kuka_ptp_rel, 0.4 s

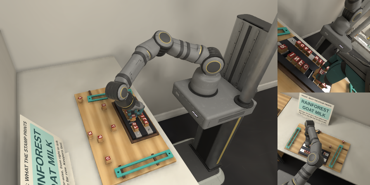R joints 26 68 67 74 -47 105 -138, 462 50 85, 9 -14 -99, -100 0 -9, 6, tips 13 26 104, 13 51 105, 6 38 53. Torso joints 581. Base. Camera 732 646 754, -34 -70 -63, -92 40 5

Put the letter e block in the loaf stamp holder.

PTP_REL {A1 -0.31, A2 1.51, A3 -1.26, A4 0.50, A5 -1.13, A6 -2.16, A7 -0.87}
GRIP(0.0)
